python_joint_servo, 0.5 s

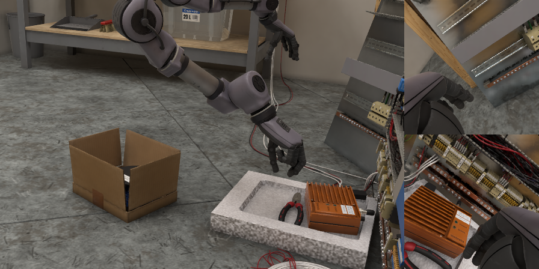R joints -18 -1 74 -46 -36 75, 316 -321 183, 0 0 -100, 73 -68 0, 22, tips 15 28 125, 22 65 126, 5 65 125, -11 40 66, -27 37 60. L joints 23 -10 67 -12 -54 5, 618 186 356, 0 0 -100, -100 0 0, 96, tips 15 12 123, 26 -105 124, 5 -106 125, -16 -106 122, -40 -102 103. Torso joints 53. Base. Camera -348 -1236 662, 40 85 -34, 91 -41 5
right.servo_j([-0.307, -0.017, 1.288, -0.796, -0.631, 1.315])
right.gripper.move(0.022)
right.move_thumb(0.015, 0.028, 0.125)
right.move_index(0.022, 0.065, 0.126)
right.move_middle(0.005, 0.065, 0.125)
right.move_ring(-0.011, 0.040, 0.066)
right.move_little(-0.027, 0.037, 0.060)
left.servo_j([0.403, -0.171, 1.172, -0.206, -0.936, 0.082])
left.gripper.move(0.096)
left.move_thumb(0.015, 0.012, 0.123)
left.move_index(0.026, -0.105, 0.124)
left.move_middle(0.005, -0.106, 0.125)
left.move_ring(-0.016, -0.106, 0.122)
left.move_little(-0.040, -0.102, 0.103)
torso.move(0.053)
base.move(0.000, 0.000, 0.000)

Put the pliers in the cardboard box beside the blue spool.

right.servo_j([-0.308, -0.017, 1.296, -0.791, -0.636, 1.308])
right.move_middle(0.005, 0.066, 0.125)
right.move_ring(-0.011, 0.040, 0.067)
left.servo_j([0.405, -0.171, 1.174, -0.206, -0.940, 0.081])
torso.move(0.022)
